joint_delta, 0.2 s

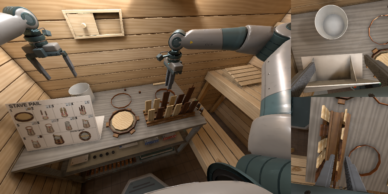R joints 114 48 -109 108 -76 85 -34, 574 -277 1124, 0 0 -100, 100 0 0, 26. L joints 104 37 -90 68 97 -102 31, 723 334 1199, 0 0 -100, 0 -100 0, 128. Torso joints 780. Base. Camera 136 -20 1508, 69 -17 -71, -24 -97 0

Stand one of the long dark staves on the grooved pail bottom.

R482503494506482484504500 L500500500499500500500500 B500500500
